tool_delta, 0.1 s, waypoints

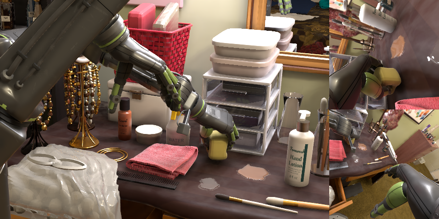R -36 297 902, 0 100 0, 95 0 32, 96, tips 15 -12 123, 21 106 124, 4 106 125, -13 107 122, -28 104 102. L 160 525 1256, 10 88 47, -99 7 8, 28, tips 16 -22 124, 21 -66 125, 4 -66 125, -13 -63 122, -27 -63 109. Camera 1410, 1 32 95, 100 -2 0

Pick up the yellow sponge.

R500500500500500500500 L512474489500500500486t499495499i500503500m500501500r500502500l500501500
